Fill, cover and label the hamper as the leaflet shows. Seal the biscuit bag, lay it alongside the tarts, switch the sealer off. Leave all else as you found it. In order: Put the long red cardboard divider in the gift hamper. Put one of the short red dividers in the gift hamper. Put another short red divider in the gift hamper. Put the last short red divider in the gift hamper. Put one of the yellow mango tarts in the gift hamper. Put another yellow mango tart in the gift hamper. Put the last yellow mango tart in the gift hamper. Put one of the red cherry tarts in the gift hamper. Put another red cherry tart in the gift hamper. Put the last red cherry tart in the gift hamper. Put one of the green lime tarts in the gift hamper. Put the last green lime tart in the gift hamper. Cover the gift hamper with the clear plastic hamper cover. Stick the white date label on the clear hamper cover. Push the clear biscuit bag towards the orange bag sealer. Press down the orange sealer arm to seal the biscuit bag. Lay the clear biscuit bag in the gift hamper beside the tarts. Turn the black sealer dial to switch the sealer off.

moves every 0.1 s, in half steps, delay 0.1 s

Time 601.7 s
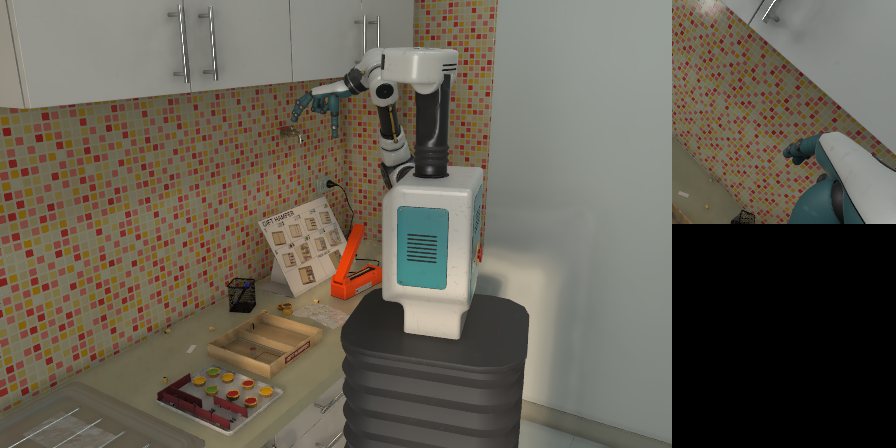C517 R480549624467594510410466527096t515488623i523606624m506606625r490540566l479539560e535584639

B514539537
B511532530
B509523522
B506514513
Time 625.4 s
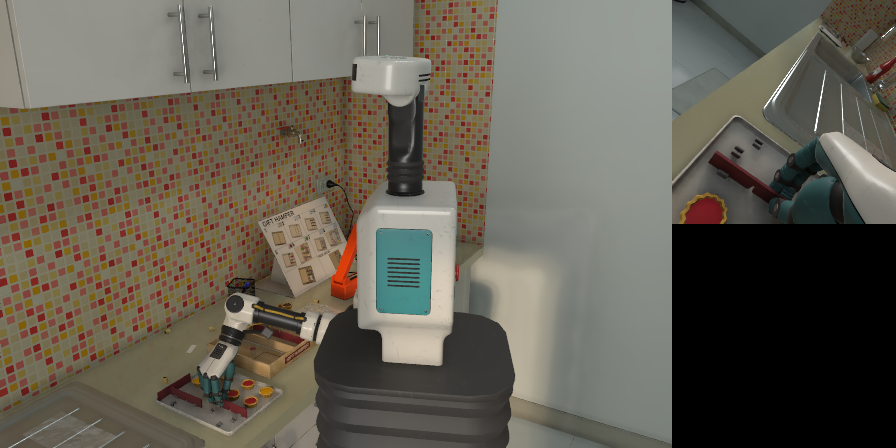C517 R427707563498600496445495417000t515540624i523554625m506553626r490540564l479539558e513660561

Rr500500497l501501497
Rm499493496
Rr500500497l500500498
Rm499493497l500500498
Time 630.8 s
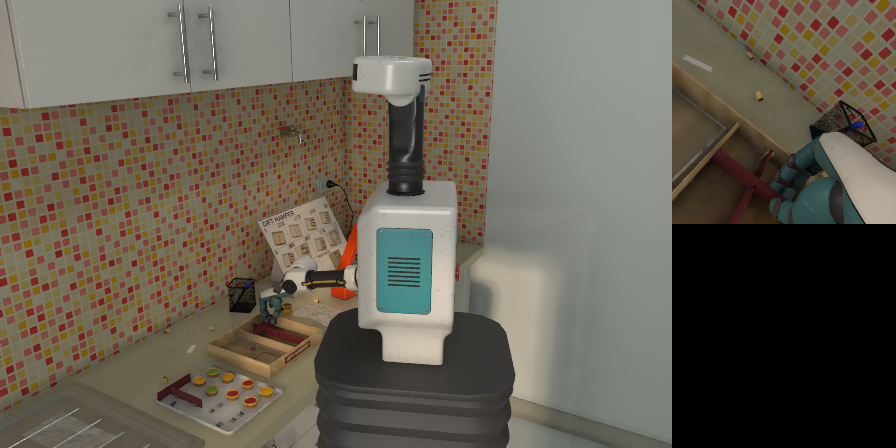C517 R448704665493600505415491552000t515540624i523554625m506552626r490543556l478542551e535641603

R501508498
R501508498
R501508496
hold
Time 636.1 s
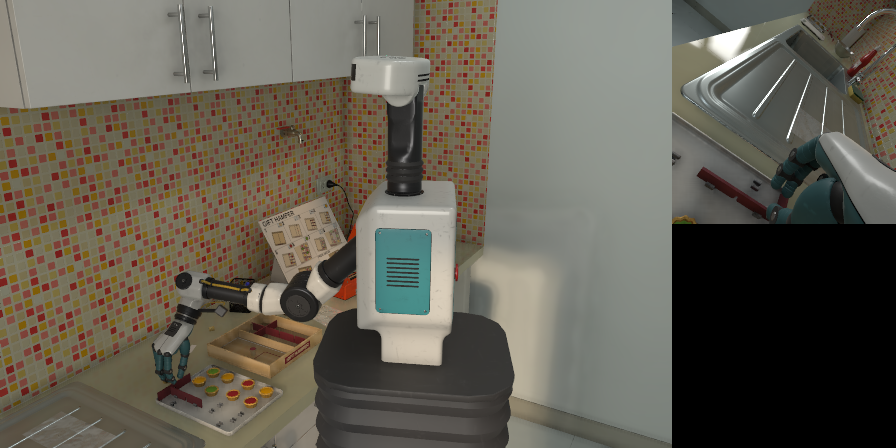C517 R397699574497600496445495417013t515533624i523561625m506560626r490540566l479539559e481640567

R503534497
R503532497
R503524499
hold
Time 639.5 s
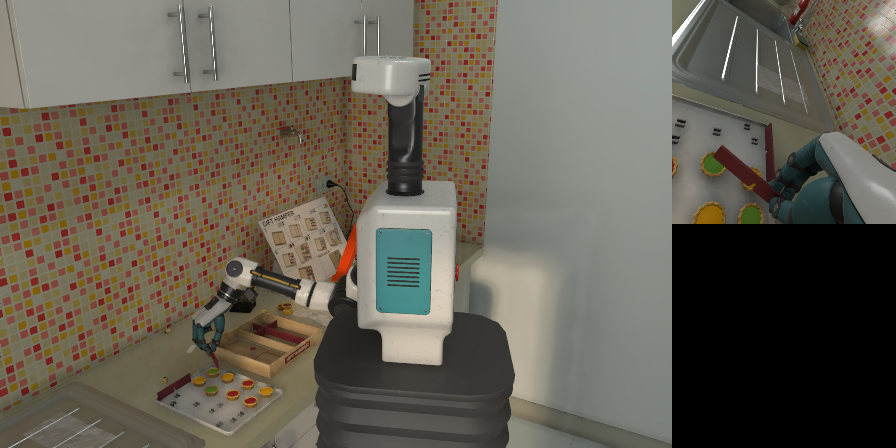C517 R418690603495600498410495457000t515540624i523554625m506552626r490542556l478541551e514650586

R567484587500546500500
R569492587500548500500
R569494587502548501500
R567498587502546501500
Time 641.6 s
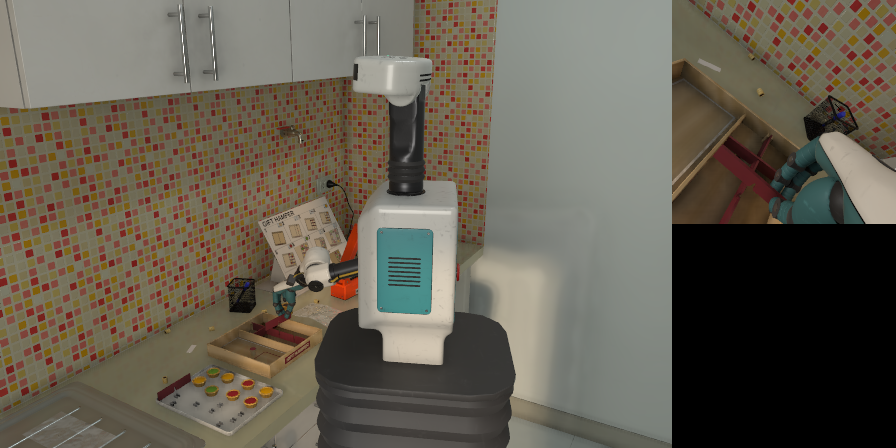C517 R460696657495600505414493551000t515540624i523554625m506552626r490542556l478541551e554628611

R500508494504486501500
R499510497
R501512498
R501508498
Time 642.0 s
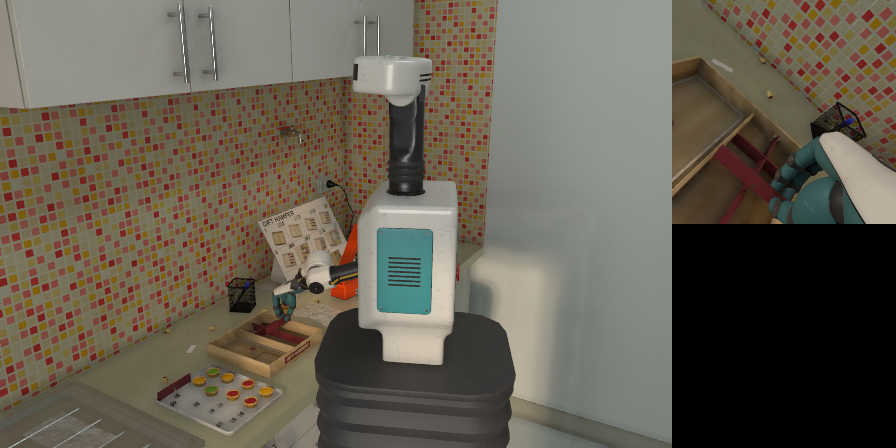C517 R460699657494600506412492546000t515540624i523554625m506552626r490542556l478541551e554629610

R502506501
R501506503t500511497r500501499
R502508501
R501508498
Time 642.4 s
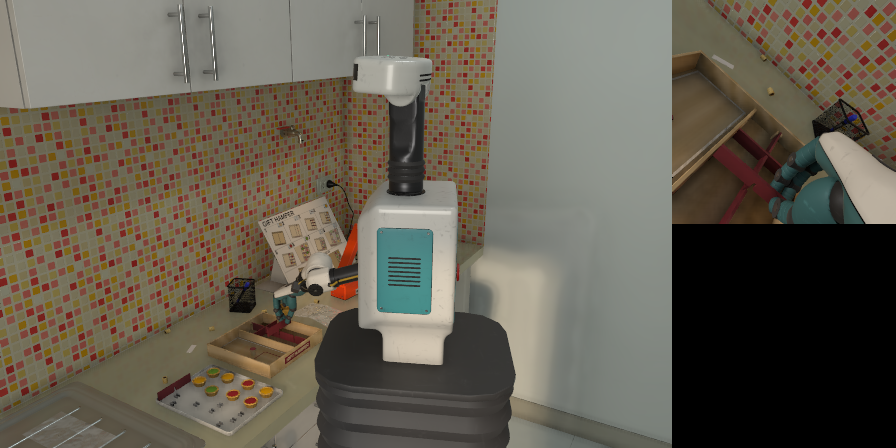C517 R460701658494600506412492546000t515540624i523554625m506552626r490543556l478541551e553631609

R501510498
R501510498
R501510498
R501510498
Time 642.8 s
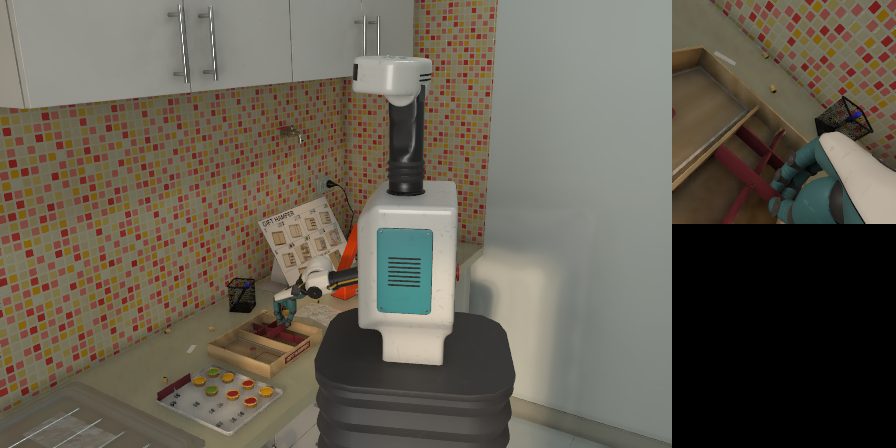C517 R460703657494600506412492547000t516540625i523554625m506552626r490543556l478541551e552633607

R499508497
R499510497
R499510497
R501510498
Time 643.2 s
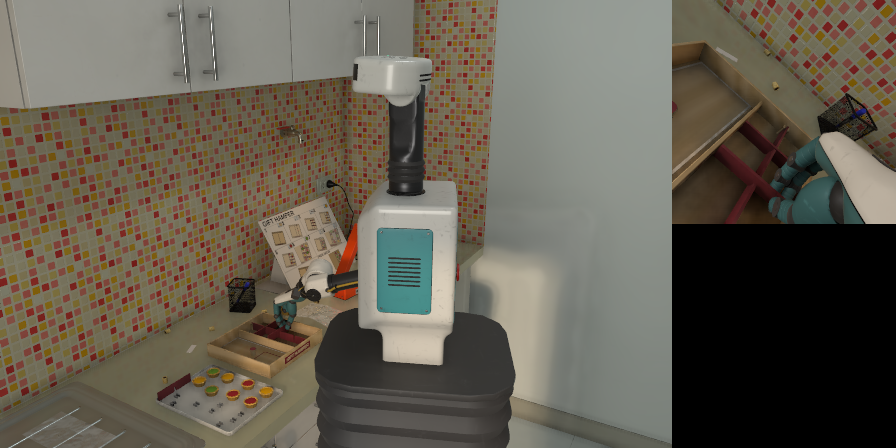C517 R460706657494600506412492547000t515540625i523554625m506552626r490543556l478541551e551636606

R501508498
hold
hold
hold
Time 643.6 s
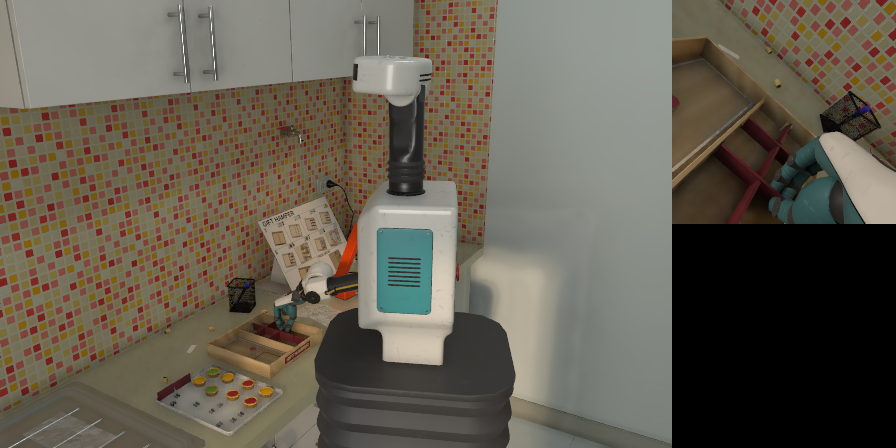C517 R460707658494600506412492546000t515540625i523554625m506552626r490543556l478541551e551636605

Rt499506498i500497499m500496498
Rt500501500i500499500m500499500
Rt500498500i500502500m500502500
Rt500496500i500504500m500504500
R499500497t500493500i500507500m500509500r500499501l500499501
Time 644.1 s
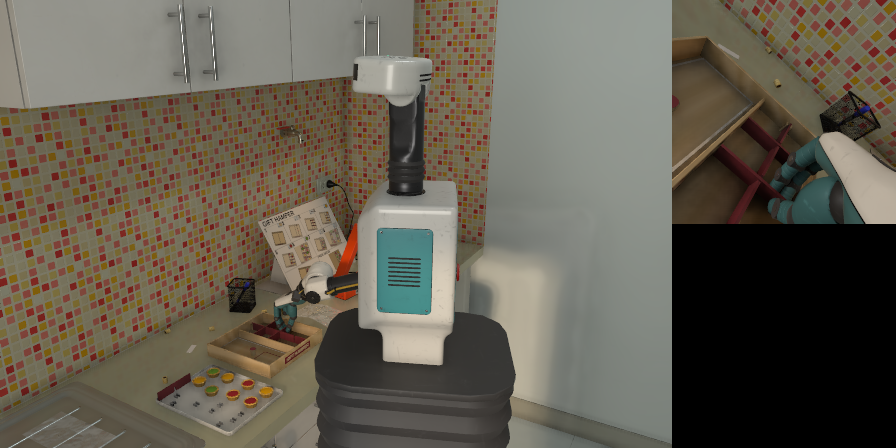C517 R460707658494600506412492547003t516538625i523556625m506555626r490543556l478541551e551636605

Ri500506500m500508499r500499502l500499504
Rt500497499i500502500m500504499r500498506l500499503
Rr500499504l501499506
hold
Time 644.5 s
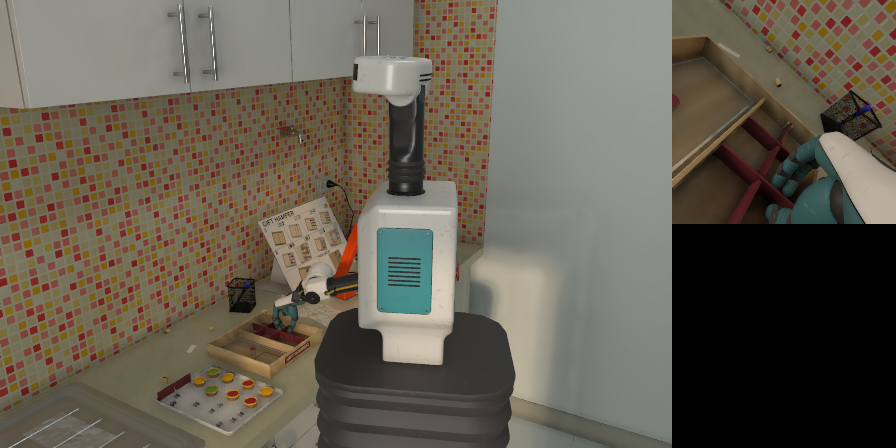C517 R460708658494600506412492547014t516533624i523561625m506561625r490541561l478540555e551637605

Rt499500500r500498503l501499504
hold
Rr500499503
hold
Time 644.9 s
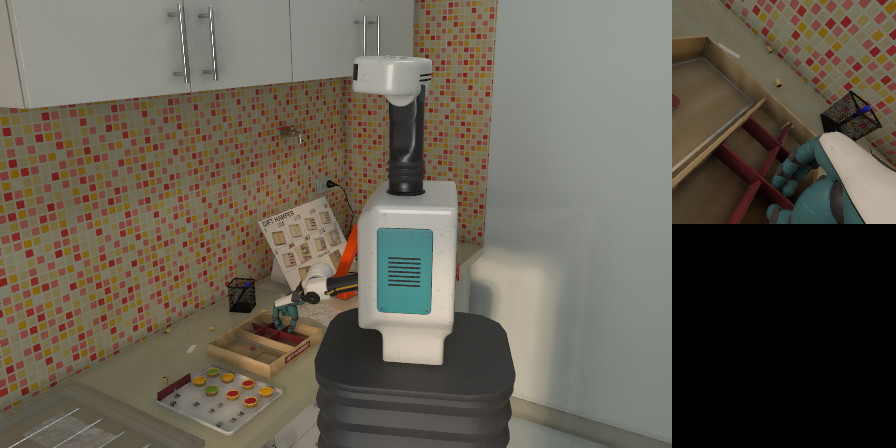C517 R460708658494600506412492547014t515532624i523561625m506561625r490539564l479539559e551637605

R501494498t500501500m500499500r500501502
R501478498t501503500i500499500r500501501
R499456497t500501500r500501501
R491444490t500502500m500499500
R480442478t500499500m500500501
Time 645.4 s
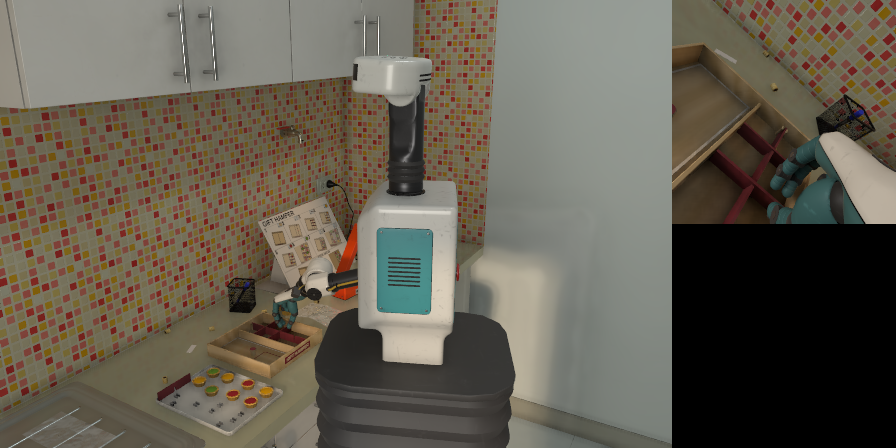C517 R460701657494600506412492547011t515534624i523560625m506560625r490540566l479539559e553632608

R460452457498502499500i500501500
R438460434498504499500
R424470419498504499500m500500499
R419472415498504499500
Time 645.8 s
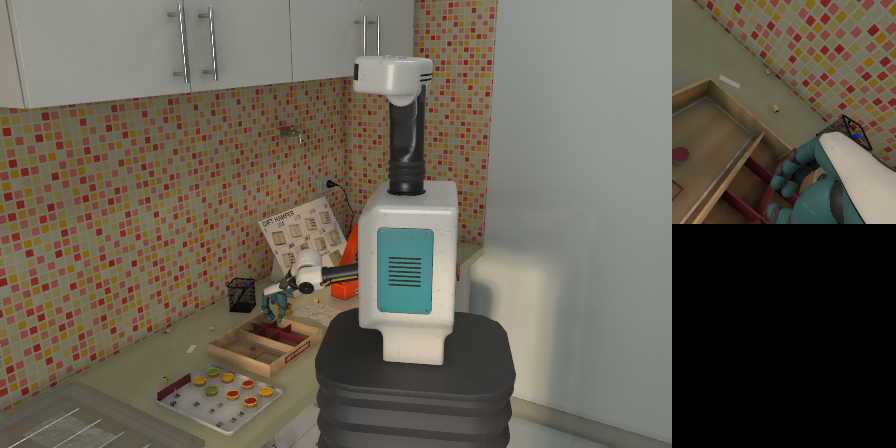C517 R449693646494600505413492548012t515533624i523561625m506560626r490540566l479539559e548637605

R421476418499504497500
R419480415498504499500
R422486414500504500500
R422492414500504500500
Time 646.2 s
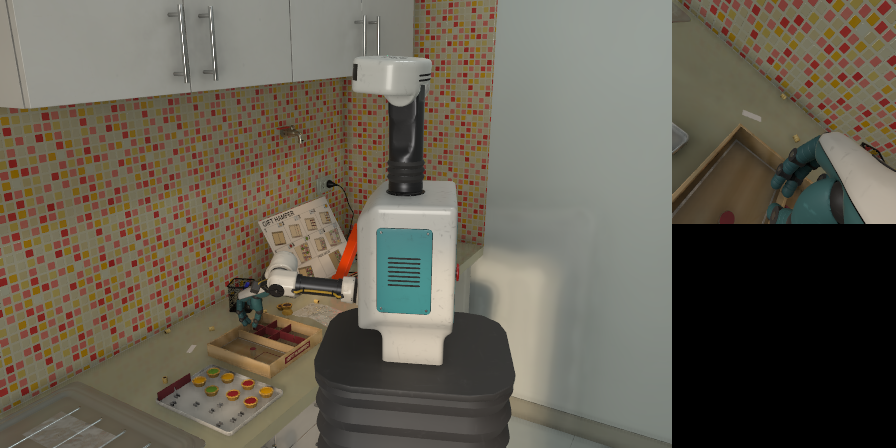C517 R431690627495600505414493551012t515533624i523561625m506560625r490540566l479539559e532652589

R423496412
R423500412498502499500
R423504412498502499500
R424506413498504499500
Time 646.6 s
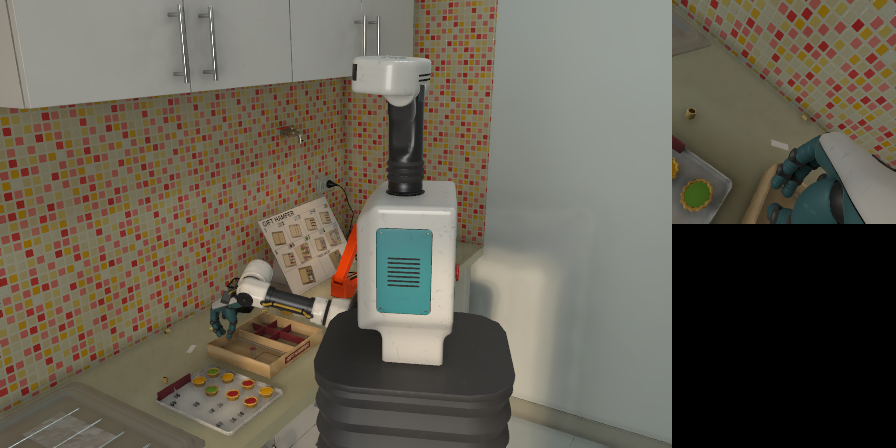C517 R418690612496600503415494553012t515533624i523561625m506560625r490540566l479539559e514658570

R424506413
R426504413500502500500
R429504418500502500500
R435504425
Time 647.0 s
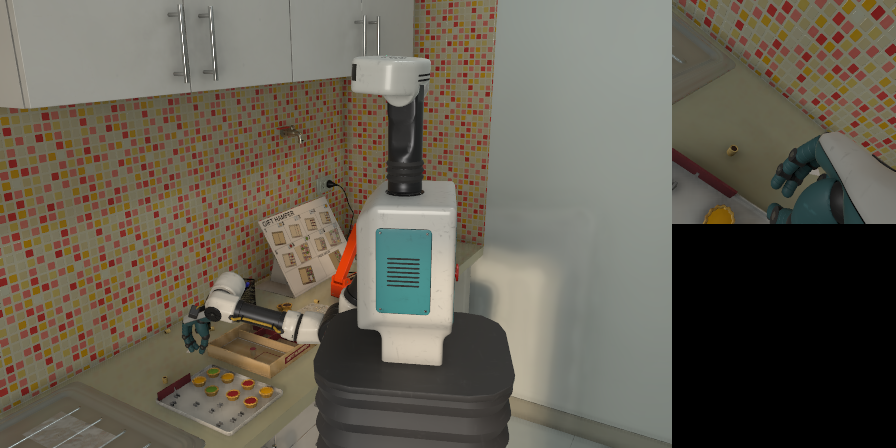C517 R402692595496600503416495554012t515533624i523561625m506560625r490540566l479539559e499656554

R455514446500502500500
R477524469
R495522490
hold
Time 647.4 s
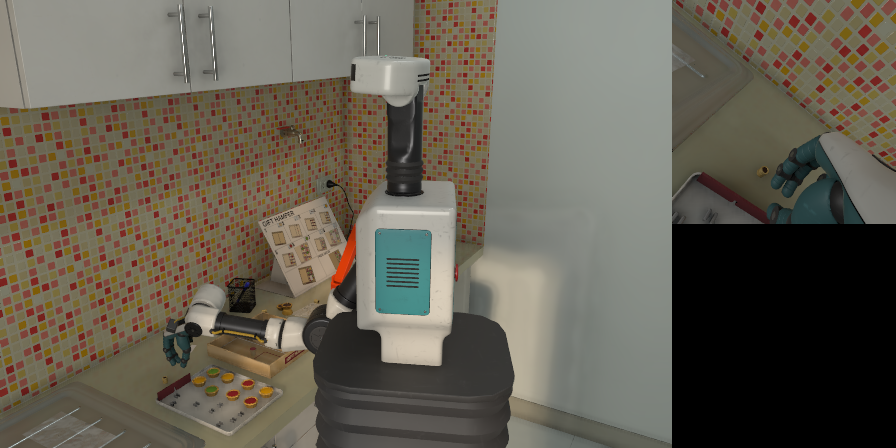C517 R396696588497600503417496555012t515533624i523561625m506560625r490540566l479539559e494654548

hold
hold
hold
R504510499
R508526501501500503500
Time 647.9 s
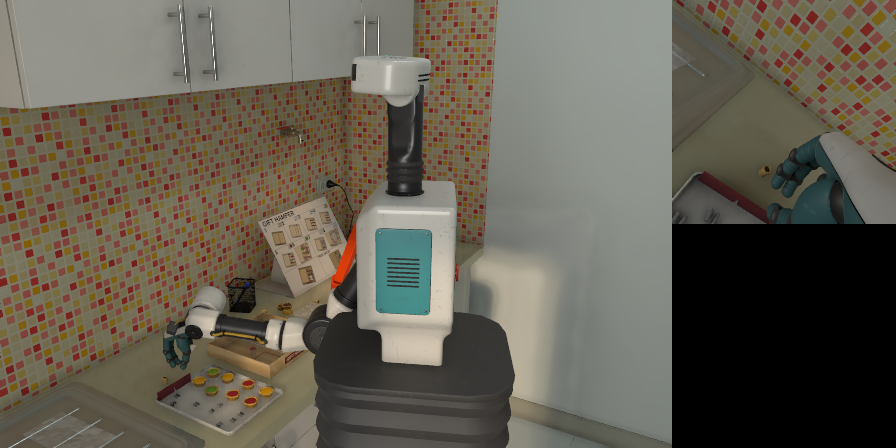C517 R396697588496600503417495555012t515533624i523561625m506560625r490540566l479539559e494654548

R508536501
R504536499
R503534499
R501530496
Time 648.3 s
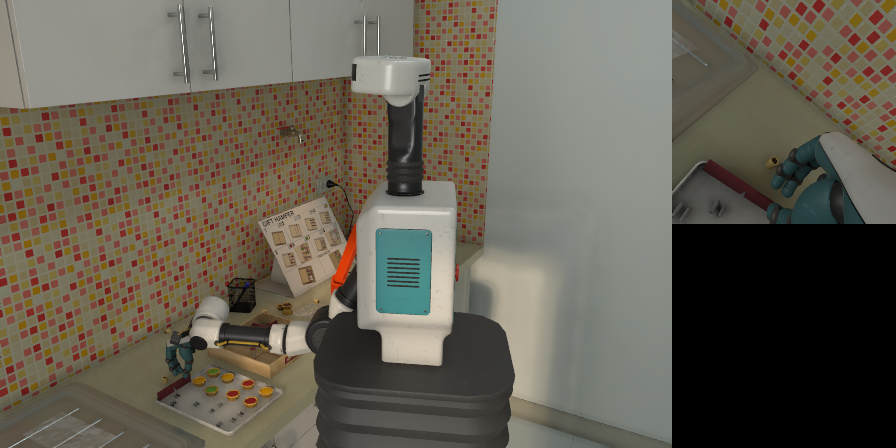C517 R397705589495600503417494555012t515533624i523561625m506560625r490540566l479539559e495654549

R501516496
R501504496
hold
hold
hold
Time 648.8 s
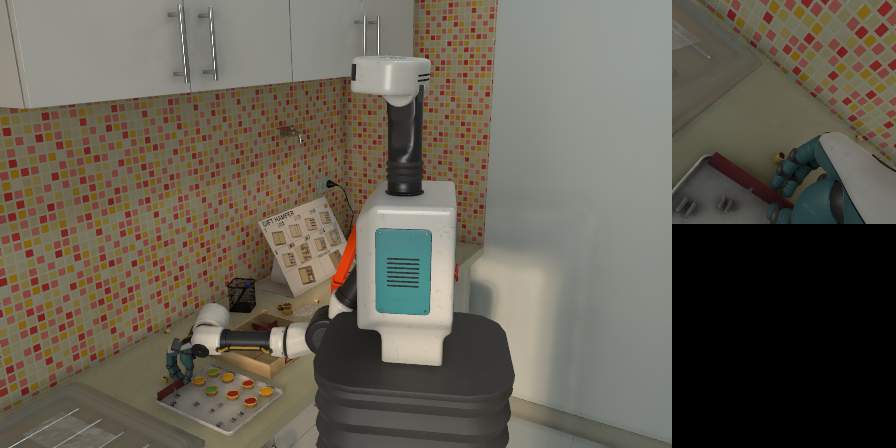C517 R397707589495600503417494555012t515533624i523561625m506560625r490540566l479539559e495654549

Rt500504500i500496500m500496500
hold
Rt500504500i500496500m500496500
Rt500504500i500496500m500496500
Ri500496500m500496500
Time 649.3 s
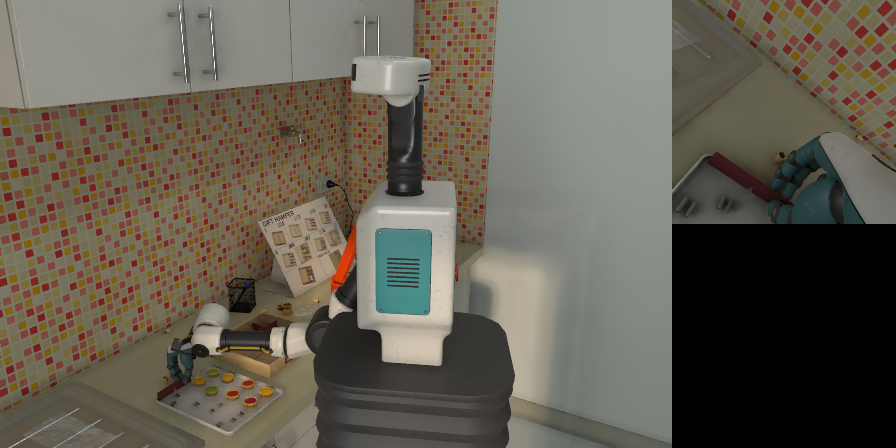C517 R397707589495600503417494555004t515538624i523557625m506556625r490540566l479539559e495654549

Rt500503500i500495500m500495500
Rt500501500i500499500m500499500
Rt500506498i499499499m500499499r500500499l500500499
Rt501511496i499497498m499497498r500500497l500500497
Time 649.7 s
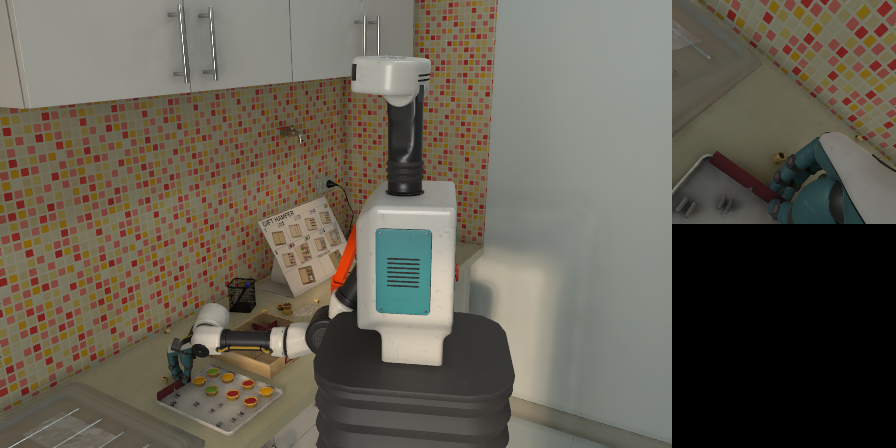C517 R397707589495600503417494555001t515538625i524554626m507554626r490540566l479539559e495654549

Rt501512496i499496498m499496497l501500497
Rt501510496i499495498m499495497r500500497
Ri499494498m500494497r500500497l501501497
hold
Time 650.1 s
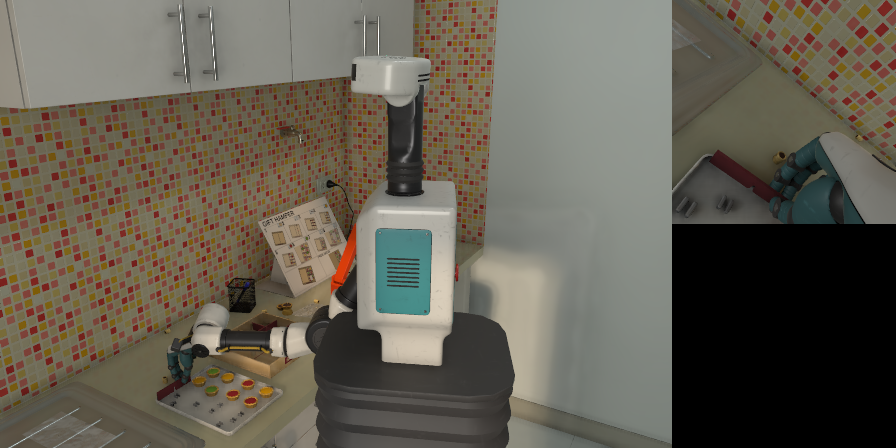C517 R397707589495600503417494555000t515540624i523554625m506554625r490540562l479539556e495654549

Rt501510497r500500497l500500498
R501486498i499495498m499495498r500501497l500500498
R501466498
R507448505
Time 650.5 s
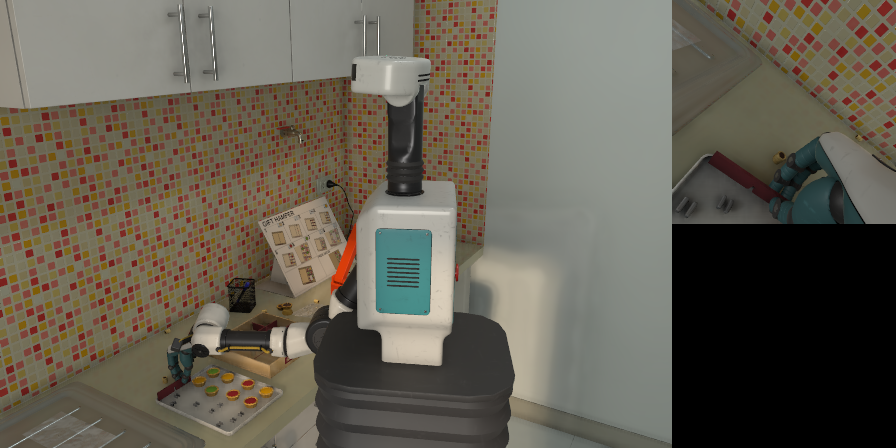C517 R397706589495600503417494555000t515540624i524553625m506554625r490540559l479540553e495654549

R519444513r500501498l500501499
R538448530
R558454547
R574460562500498500500r499501499l500501499
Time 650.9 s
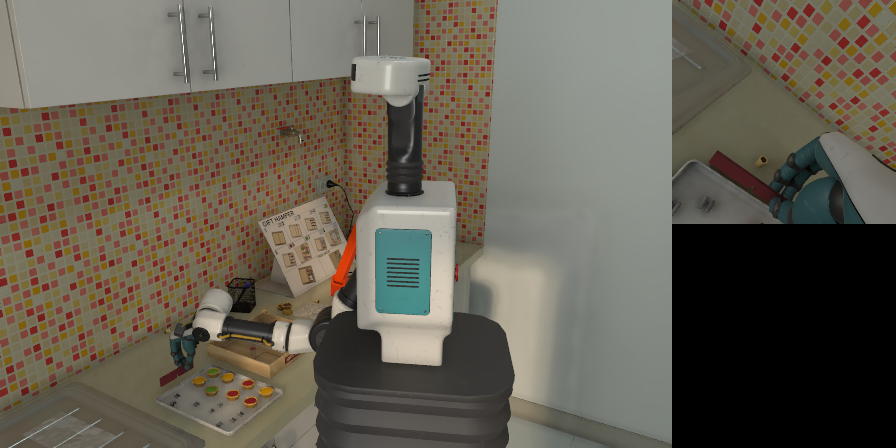C517 R402696593495600503417494555000t515540624i524554625m506554625r490541557l478541552e501657552

R579466565
R581470566
R582474564
R585478565
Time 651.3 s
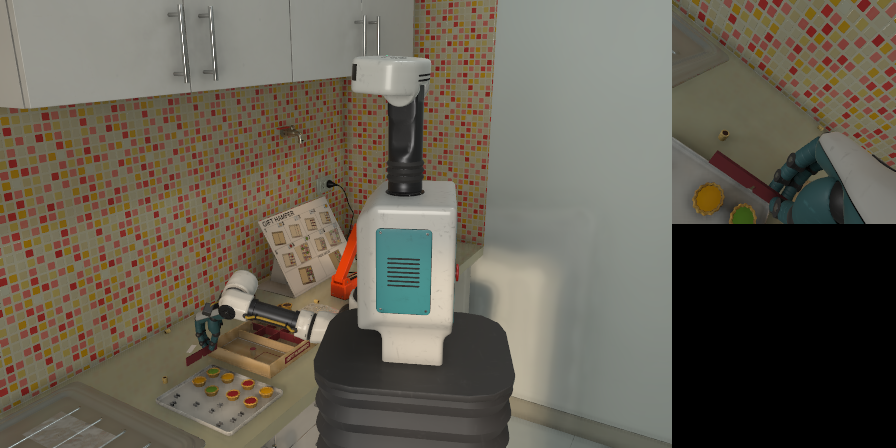C517 R417690606495600503416494554000t515540624i524554625m506554625r490542556l478542551e516659566

R586484564500498500500
R586490564
R586496564
R588498564
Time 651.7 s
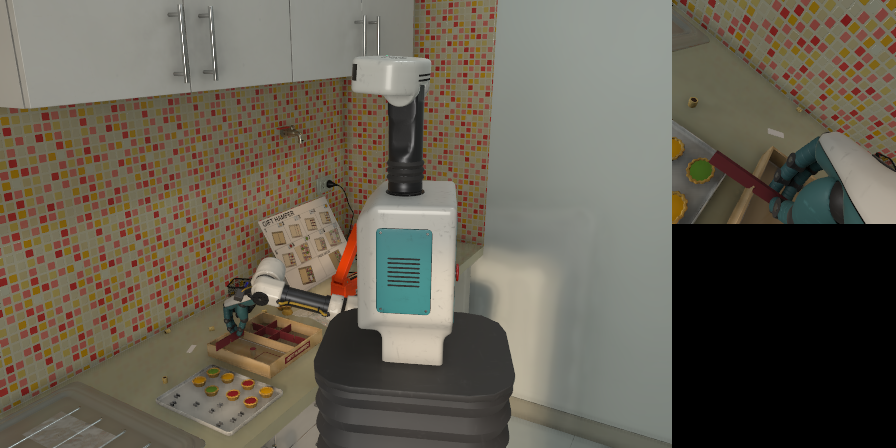C517 R434688619495600503416494554000t515540624i524554625m506554625r490542556l478542551e536654585

R588500564
R582500562
R574500555
R562498547
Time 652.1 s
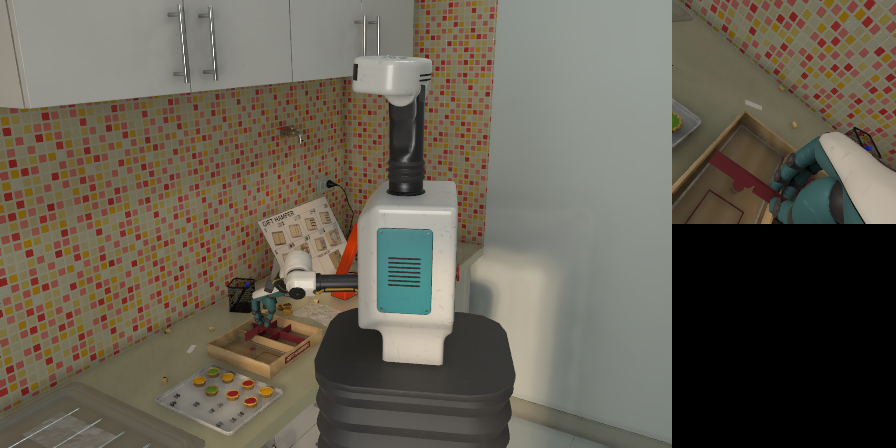C517 R452688632494600503416494554000t515540624i524554625m506554625r490542556l478542551e556634605

R545498535500498500500
R527498520
hold
hold
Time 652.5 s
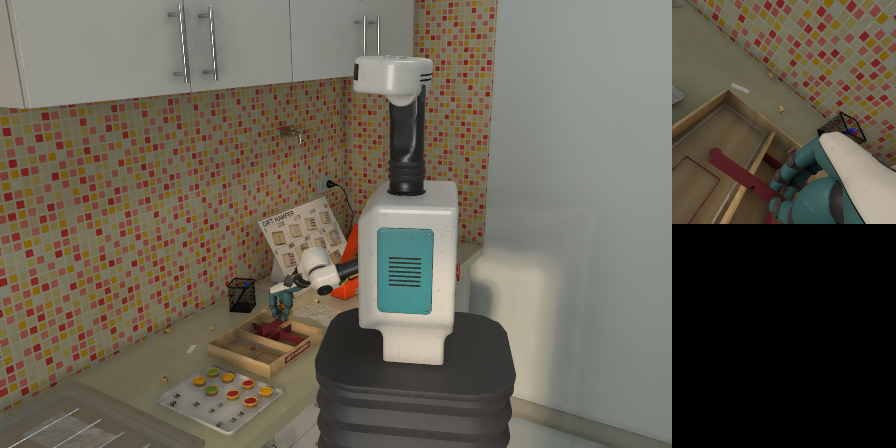C517 R460689639494600503415494553000t515540624i524554625m506554625r490542556l478542551e561619614

hold
R498496499501500498500
hold
B500496495
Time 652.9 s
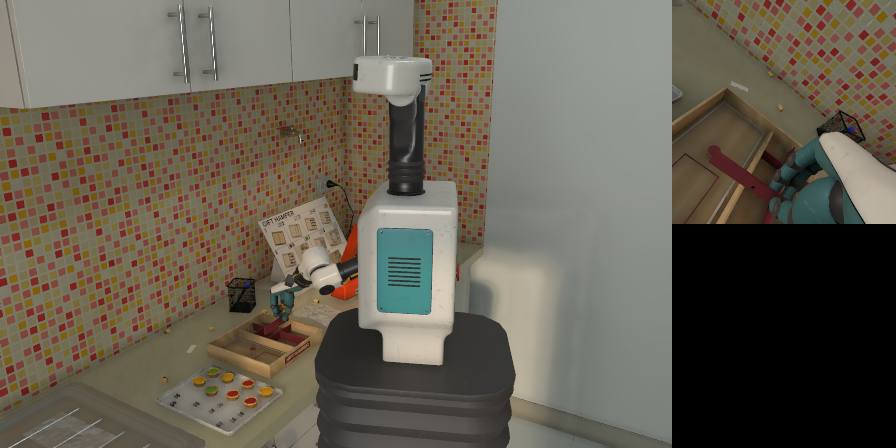C517 R460689639495600503415494553000t515540624i524554625m506554625r490542556l478542551e560619614

B499491489
B499490487
hold
hold
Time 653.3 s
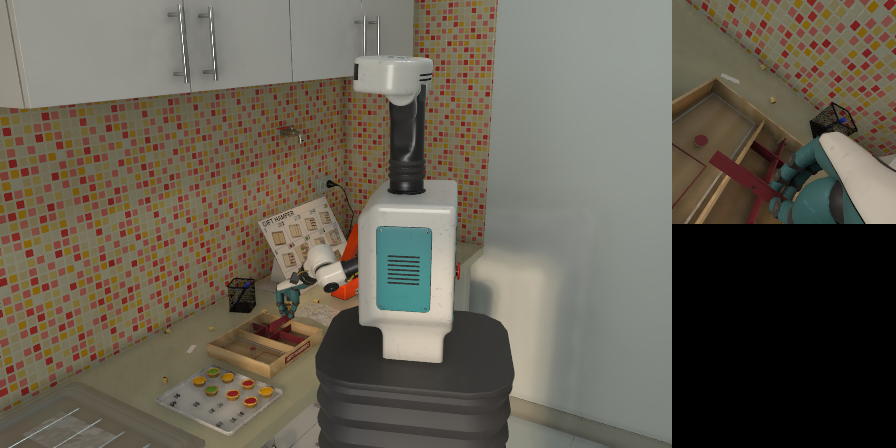C517 R465689644495600503417494555000t515540624i524554625m506554625r490542556l478542551e564619616

R497494490
hold
hold
hold
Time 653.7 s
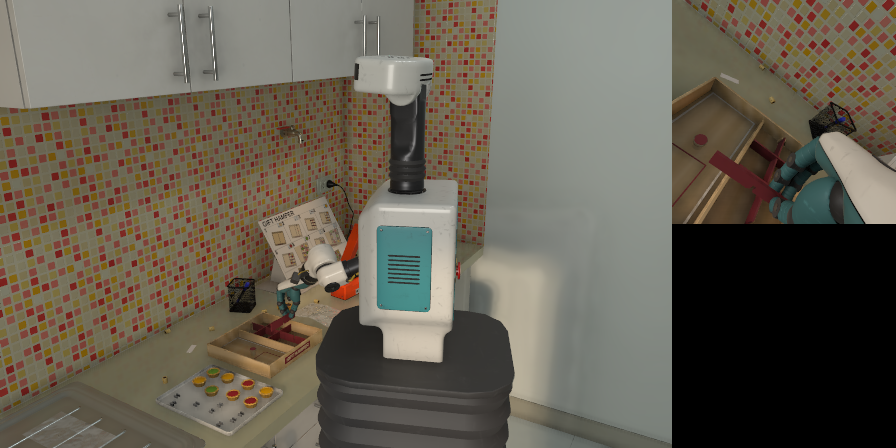C517 R464688643495600504417494555000t515540624i524554625m506554625r490542556l478542551e564619616

hold
hold
hold
hold
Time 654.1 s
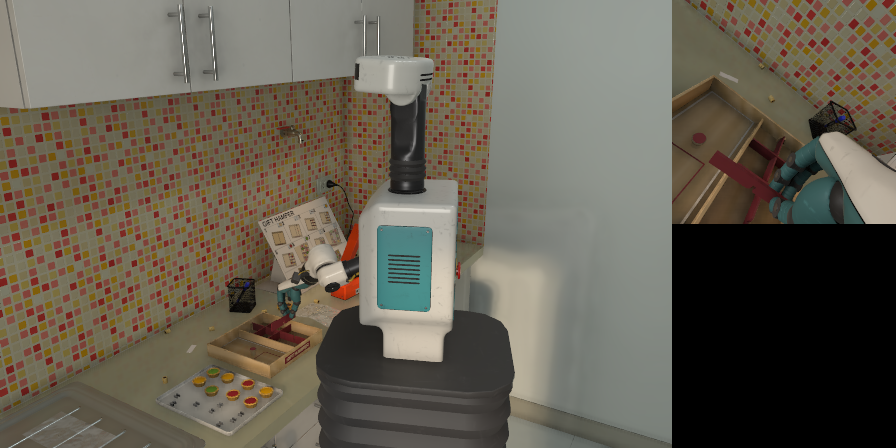C517 R465689644495600503417494555000t515540624i524554625m506554625r490542556l478542551e564619616

R507506509
R518516521
R531518532
R536514529
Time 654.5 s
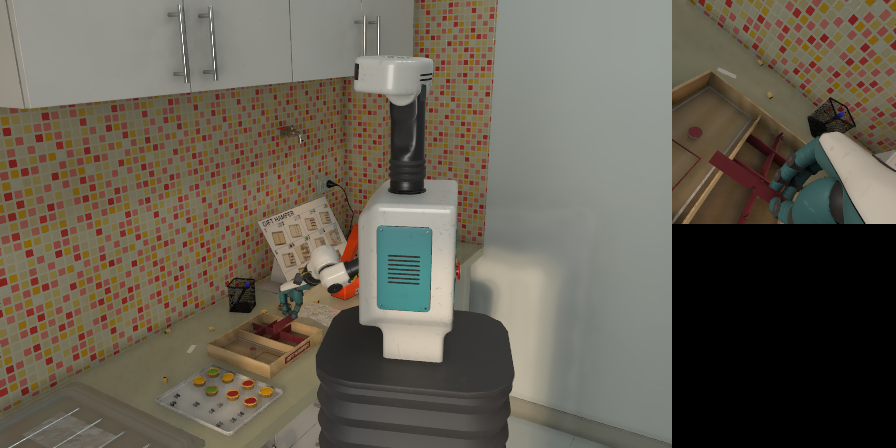C517 R469692648495600503417494555000t515540624i524554625m506554625r490542556l478542551e565616618

R526516517
R511522504
R501516498
hold
